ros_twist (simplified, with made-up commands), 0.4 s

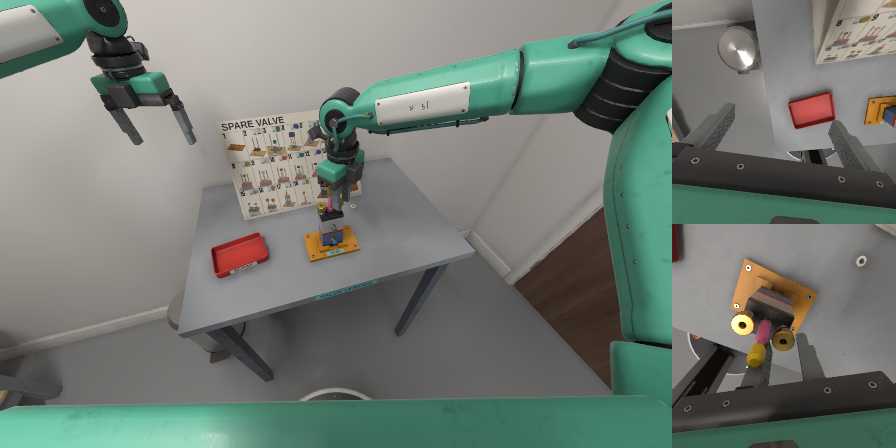R 566 -18 166, 0 0 -100, 77 -63 0, 29. L 625 378 302, 0 0 -100, 0 -100 0, 110. Camera 136 1 529, 69 -1 -72, -1 -100 0

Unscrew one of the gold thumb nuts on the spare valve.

right_twist: {linear: {x: 0.007, y: -0.003, z: 0.000}, angular: {x: 0.01, y: 0.00, z: 0.91}}
right_gripper: {position: 0.017}
left_twist: {linear: {x: 0.000, y: 0.000, z: 0.000}, angular: {x: 0.00, y: 0.00, z: 0.00}}
left_gripper: {position: 0.110}
